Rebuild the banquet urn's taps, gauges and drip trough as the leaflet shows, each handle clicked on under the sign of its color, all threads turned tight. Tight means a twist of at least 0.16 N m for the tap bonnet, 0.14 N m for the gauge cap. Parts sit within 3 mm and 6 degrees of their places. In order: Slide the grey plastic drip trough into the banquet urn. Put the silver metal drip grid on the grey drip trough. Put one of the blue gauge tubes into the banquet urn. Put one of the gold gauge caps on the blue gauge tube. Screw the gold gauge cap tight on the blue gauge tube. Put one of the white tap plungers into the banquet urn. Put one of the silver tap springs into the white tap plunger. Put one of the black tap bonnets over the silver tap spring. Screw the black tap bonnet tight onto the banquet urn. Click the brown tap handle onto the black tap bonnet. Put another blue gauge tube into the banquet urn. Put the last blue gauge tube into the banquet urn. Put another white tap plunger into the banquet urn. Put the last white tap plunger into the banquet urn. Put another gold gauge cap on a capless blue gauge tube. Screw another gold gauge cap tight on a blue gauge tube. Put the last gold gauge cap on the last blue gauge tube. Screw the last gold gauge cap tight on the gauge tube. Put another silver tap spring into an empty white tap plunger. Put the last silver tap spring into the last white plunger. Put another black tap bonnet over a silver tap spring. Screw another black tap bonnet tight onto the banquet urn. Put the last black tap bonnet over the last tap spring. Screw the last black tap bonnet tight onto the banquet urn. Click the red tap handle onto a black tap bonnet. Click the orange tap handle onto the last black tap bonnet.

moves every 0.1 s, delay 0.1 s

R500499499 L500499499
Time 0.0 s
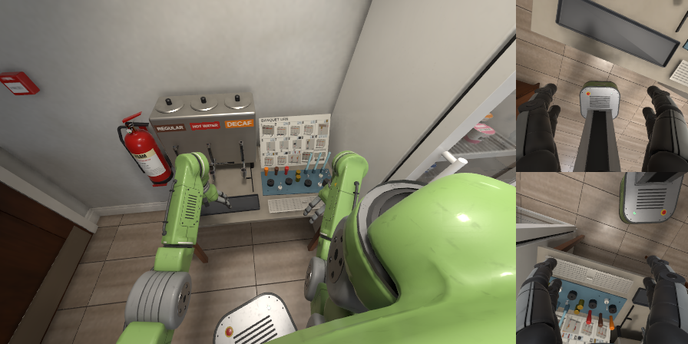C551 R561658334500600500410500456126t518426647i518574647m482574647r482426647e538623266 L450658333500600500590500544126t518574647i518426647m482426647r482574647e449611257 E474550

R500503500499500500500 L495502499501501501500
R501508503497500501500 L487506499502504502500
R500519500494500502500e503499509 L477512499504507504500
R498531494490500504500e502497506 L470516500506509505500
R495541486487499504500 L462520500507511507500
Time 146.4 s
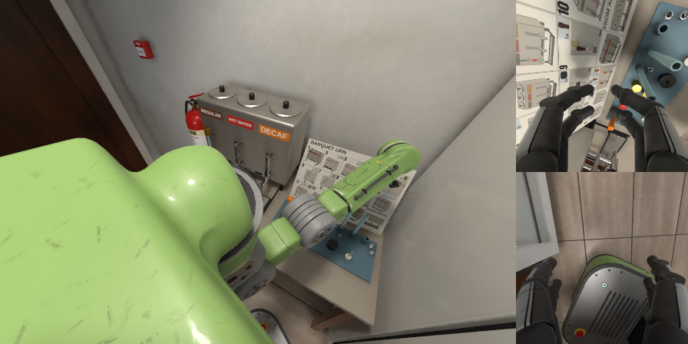C546 R570768203506599486449491415126t518426647i518574647m482574647r482426647e529643189 L590639358496596527474525407023t519520647i518480647m482480647r482520647e525594302 E558546

L541497469496483494500
L533500466495482494500
L526502464495482494500
L516505463495482495500
L508507463494482496500
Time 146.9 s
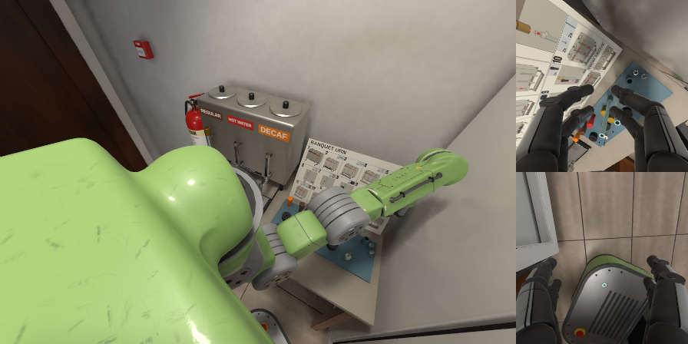C546 R570768203506599486449491415126t518426647i518574647m482574647r482426647e529643189 L609640339497598518510519402023t519520647i518480647m482480647r482520647e539584298 E558546

L500510464494482497500
L495513465494482497500
L491516468493481498500
L489518472493481499500
L488520477493482500500
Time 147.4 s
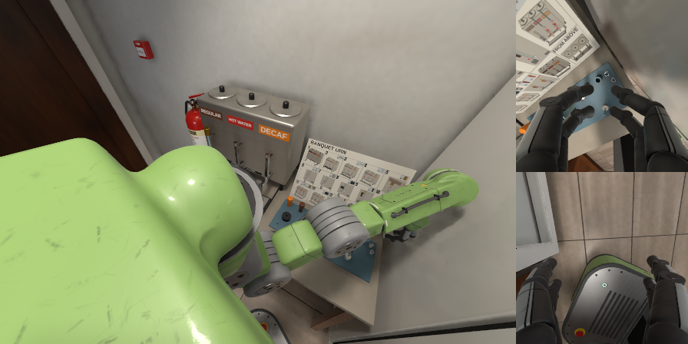C546 R570768203506599486449491415126t518426647i518574647m482574647r482426647e529643189 L608646323498600508540508409023t519520647i518480647m482480647r482520647e537587294 E558546

L489523481493482501500
L491525487493482501500
L493526491494482501500
L496526495494482502500
L499525498494482503500
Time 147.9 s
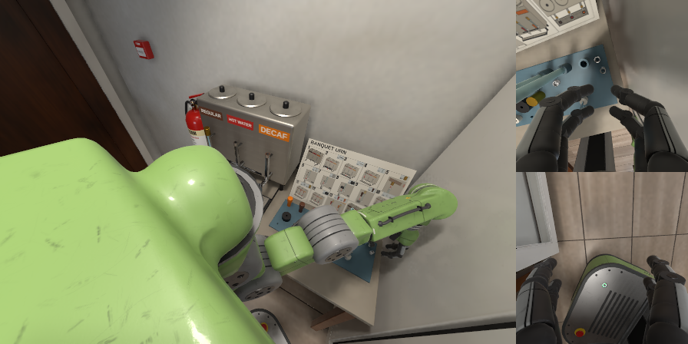C546 R570768203506599486449491415126t518426647i518574647m482574647r482426647e529643189 L604659314496600496568500426023t519520647i518480647m482480647r482520647e533592292 E558546

L502524501495485503500
L505523502496489504500
L505519503497493504500
L505514503498496503500
L503508502499498502500
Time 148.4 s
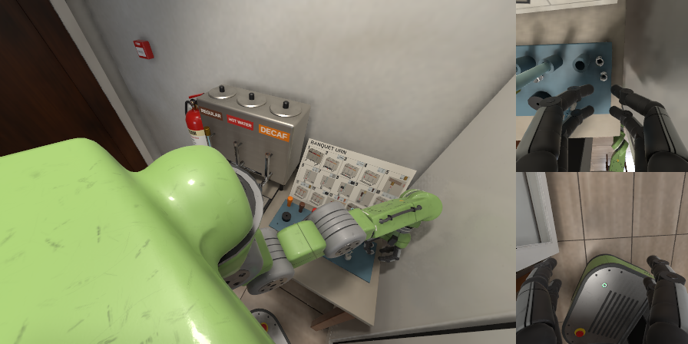C546 R570768203506599486449491415126t518426647i518574647m482574647r482426647e529643189 L606671315490599486582500442023t519520647i518480647m482480647r482520647e540595297 E558546

L501502500500499500500
hold
hold
hold
hold
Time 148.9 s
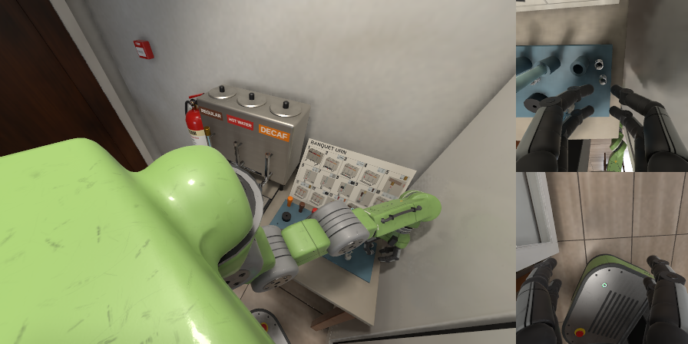C546 R570768203506599486449491415126t518426647i518574647m482574647r482426647e529643189 L607672315490598486582501443023t519520647i518480647m482480647r482520647e542595298 E558546

L499499500
L498499500
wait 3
L499506499t500498499i500502499m500502499r500498499e500508500
Re498501499 L499512499t500499500i500501500m500501500r500499500e500517500
L499516499t500499500
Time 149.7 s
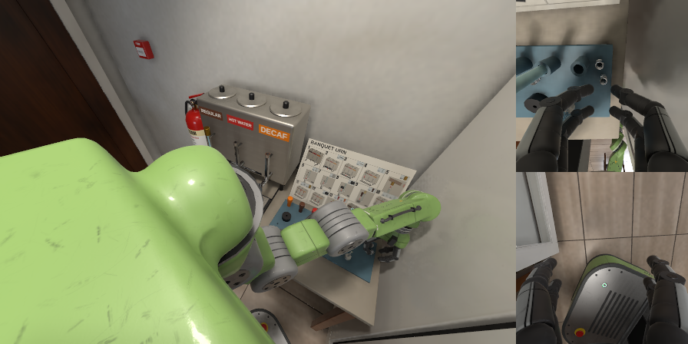C546 R570768203506599486449491415126t518426647i518574647m482574647r482426647e529643188 L606673315490598486582500443023t519519647i518480646m482481647r482519647e542596298 E558546

L499514499
L499512499
L499508499
L499503500
L499501500
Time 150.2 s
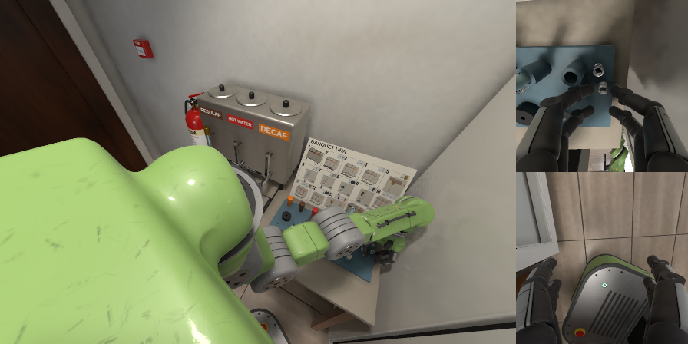C546 R570767203506599486449491415126t518426647i518574647m482574647r482426647e529642188 L606679315489598486582501443021t519518647i518481647m482481647r482519647e542600298 E558546

hold
Lt500497500i500503500m500503500r500497500
Lt500495500i500505500m500505500r500495500
Lt500495500i500505500m500505500r500495500
Lt500495500i500505500m500505500r500495500
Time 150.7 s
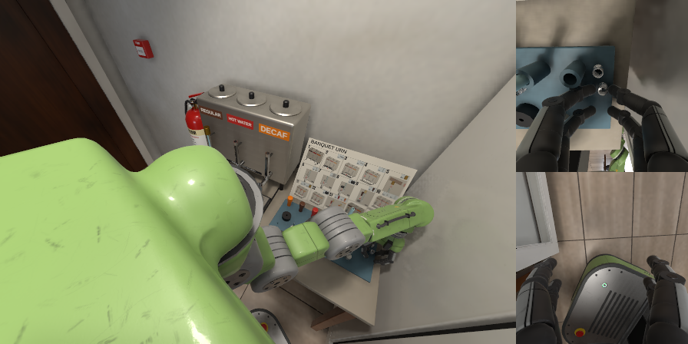C546 R570768203506599486449491415126t518426647i518574647m482574647r482426647e529642188 L606679315490598486582501443015t519515647i518484647m482484647r482516647e542601298 E558546

Lt500495500i500505500m500505500r500495500
Lt500498499i500502499m500502499r500498499
Lt500496498i500507497m500506497r500494497
hold
L499498500t500494498i500508497m500505498r500495498
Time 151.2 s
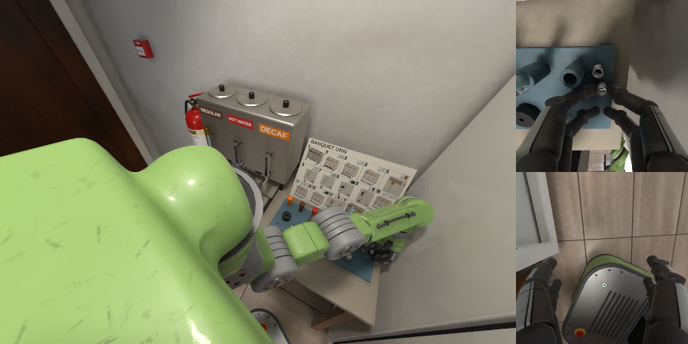C546 R570768203506599486449491415126t518426647i518574647m482574647r482426647e529642188 L606679315490598486582501443009t519512647i518487646m482491645r482509645e542601298 E558546

L499493500
L499487500m500502500
L499482499t500495498
L499480499
L499482500
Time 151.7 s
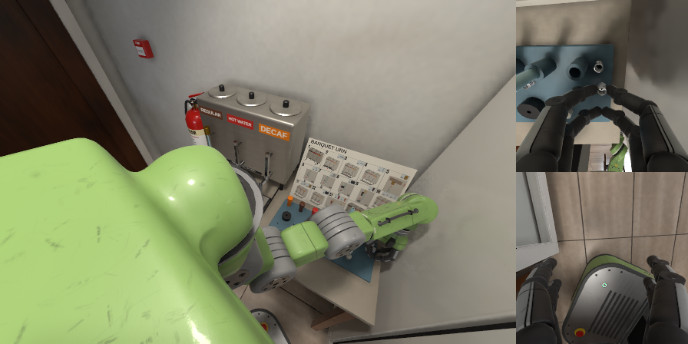C546 R570768203506599486449491415126t518426647i518574647m482574647r482426647e529642188 L606673315490599486582500443009t519512647i518487646m482493645r482507644e541598297 E558546

L499486500
L499492500
hold
hold
hold
L491495499501500498500e488508496
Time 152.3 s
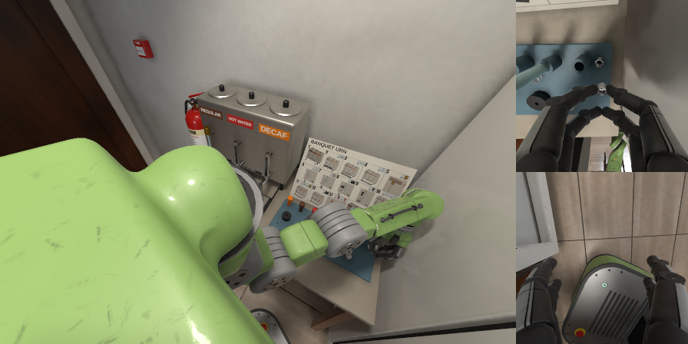C546 R570768203506599486449491415126t518426647i518574647m482574647r482426647e529642188 L606669315490598486582501443009t519512647i518487646m482493645r482507644e541596297 E558546

L482490499503500497500e474515492
Re501501501 L473487500504503496500e466512489
L468485502505508495500
L464486506505514496500
L464488510505517497500
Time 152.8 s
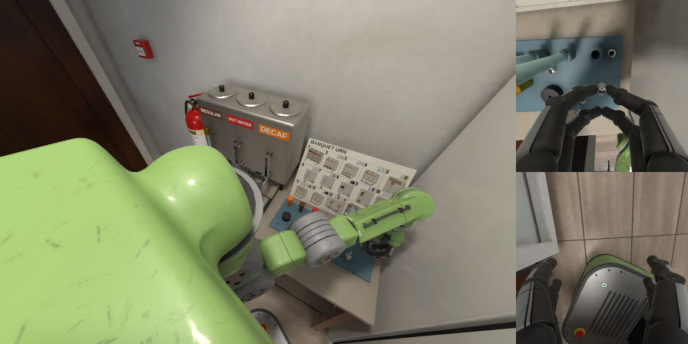C546 R570768203506599486449491415126t518426647i518574647m482574647r482426647e529643188 L597665315496600492580498439009t519512647i518487646m482493645r482507644e527601293 E558546

L466492515505518498500
L468495519505518498500
L470498522505519499500
L473500523504519500500
L476501525504519500500
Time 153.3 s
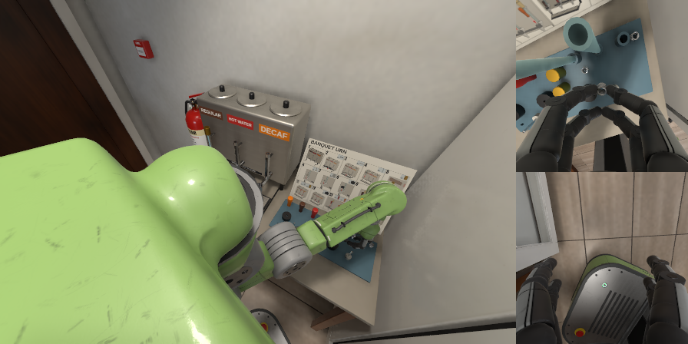C546 R570768203506599486449491415126t518426647i518574647m482574647r482426647e529643188 L581661324500600502556501417009t519512647i518487646m482493645r482507644e511606289 E558546

L477501527504519500500
L478501527503519500500
L479499528503519500500
L479497528504519501500
L478497527504519501500e492509504
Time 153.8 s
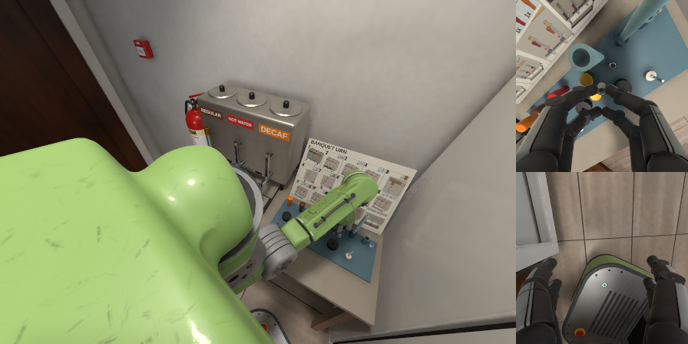C546 R570768203506599486449491415126t518426647i518574647m482574647r482426647e529643188 L569662338503600507525506403009t519512647i518487646m482493645r482507644e504610290 E558546

L477496527504519501500e492509504
Re501499501 L477495526503519501500e492508504
L476494524503519501500
L474495523504519501500
L473495521504519500500
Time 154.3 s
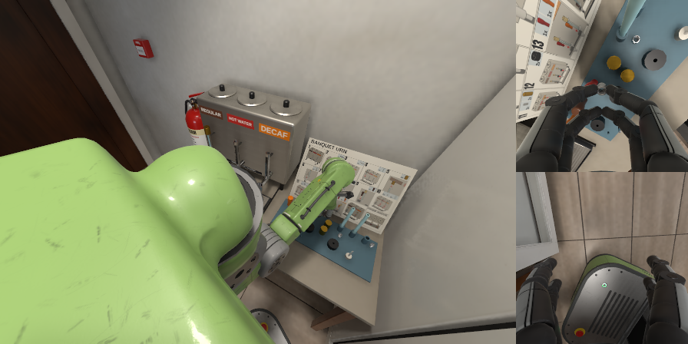C546 R570767203506599486449491415126t518426647i518574647m482574647r482426647e529642188 L558659352504599512491512401009t519512647i518487646m482493645r482507644e500613293 E558546

L473495520504519500500
L472494519504519501500
L471493519504519501500
L471491520504519501500
L471491520504518501500
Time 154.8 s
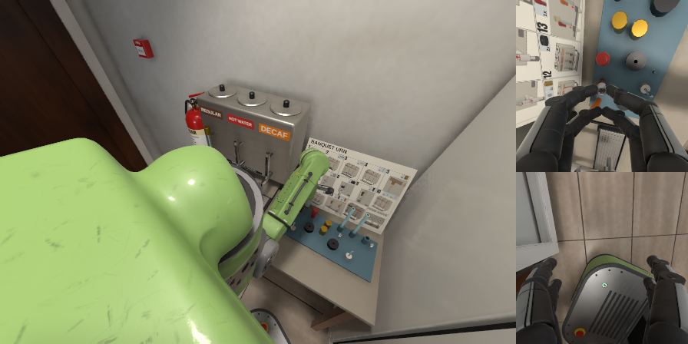C546 R570767203506599486449491415126t518426647i518574647m482574647r482426647e529642188 L543656363509598516457518411009t519512647i518487646m482493645r482507644e494616293 E558546

L471489520505518501500
L471488519505519501500
L469486517505519502500
L466485514505519502500
L464485510505518502500
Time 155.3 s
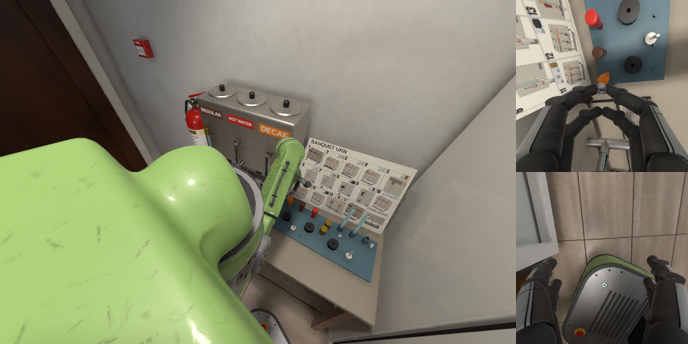C546 R570767203506599486449491415126t518426647i518574647m482574647r482426647e529642188 L528651373513597520430523432009t519512647i518487646m482493645r482507644e490617295 E558546

L460485507505518502500
L457485503505518502500e489503497
L454486502506518502500e489504497
Re498500499 L452489504506518503500e489504500
L451491508506518504500
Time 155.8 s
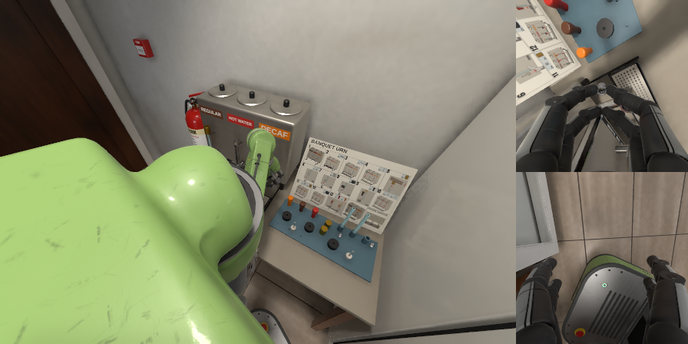C546 R570767203506599486449491415126t518426647i518574647m482574647r482426647e529642188 L507643376518596524412526461009t519512647i518487646m482493645r482507644e485617294 E558546

L451496515505518505500
L451499522505517505500
L453501528505516505500
L455501532505515506500
L456499533505516506500
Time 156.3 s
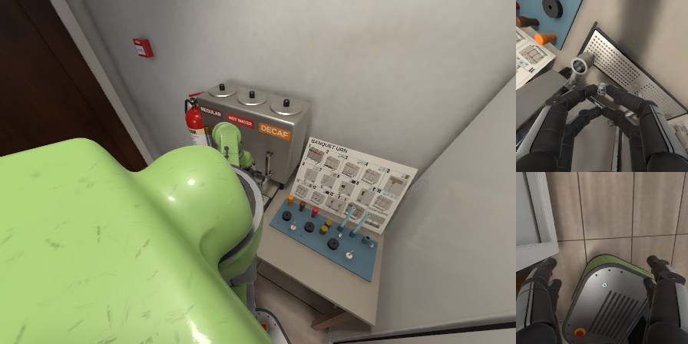C546 R570766203506599486449491415126t518426647i518574647m482574647r482426647e529642188 L482641386519594527403522494009t519512647i518487646m482493645r482507644e478618302 E558546

L456495532505516507500
L455491530505516508500
L454487528504516508500
L454486527502516508500
L455487526500516509500
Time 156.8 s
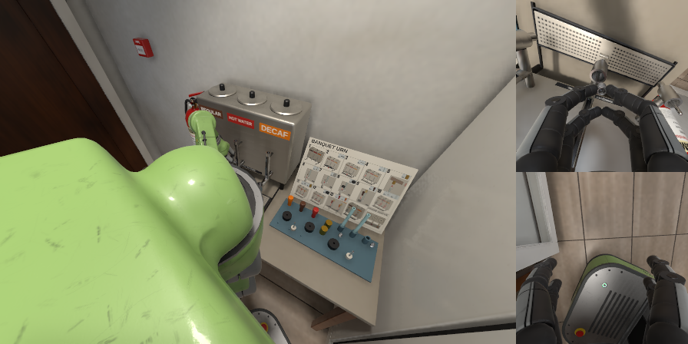C546 R570766203506599486449491415126t518426647i518574647m482574647r482426647e529642188 L456637403517595527404509527009t519512647i518487646m482493645r482507644e466611322 E558546

L457491527499516508500
L460494527498515507500
L466497523497510506500
L473498519496505505500
L482499514497501504500
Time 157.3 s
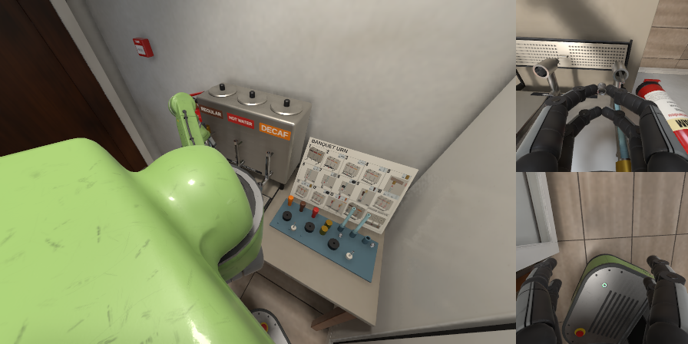C546 R571766203506599486449491415126t518426647i518574647m482574647r482426647e529642188 L436634415512597519413501549009t519512647i518487646m482493645r482507644e456600336 E558546

L489498509498499503500
L496499504
hold
hold
hold
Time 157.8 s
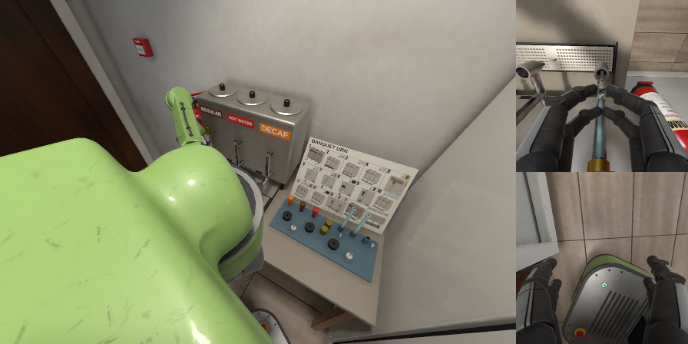C546 R571766203506599486449491415126t518426647i518574647m482574647r482426647e529642188 L430634419509598515413501550009t519512647i518487646m482493645r482507644e453594341 E558546

L500499499
hold
hold
L501498498
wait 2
L500499499
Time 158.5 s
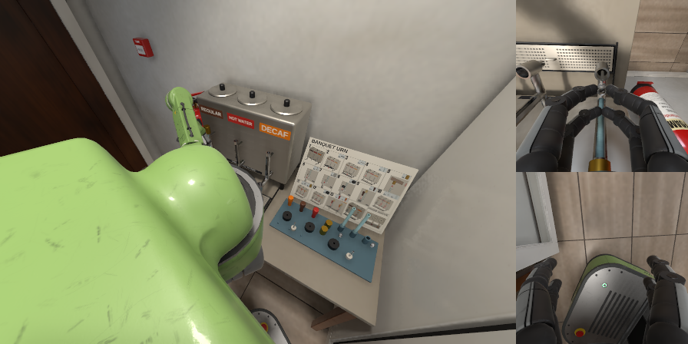C546 R571766203506599486449491415126t518426647i518574647m482574647r482426647e529642188 L430634419509598515413500549009t519512647i518487646m482493645r482507644e454594341 E558546

hold
L500502499
L500507499
L500511499
L500511499
L500508499
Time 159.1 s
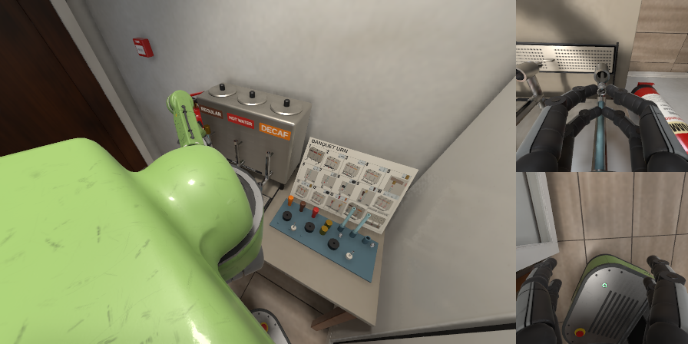C546 R571766203506599486449491415126t518426647i518574647m482574647r482426647e529642188 L430638419509598515413500549009t519512647i518487646m482493645r482507644e454596341 E558546

L500507499
L500505499
hold
L500500498i500507498
hold
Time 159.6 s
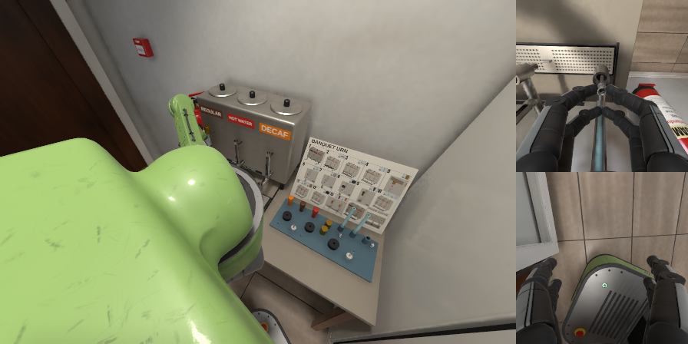C546 R571766203506599486449491415126t518426647i518574647m482574647r482426647e529642188 L430641419509598515413500549009t519512647i518487646m482493645r482507644e454598341 E558546

hold
hold
L500505499
L500511499
L499513499500499500500
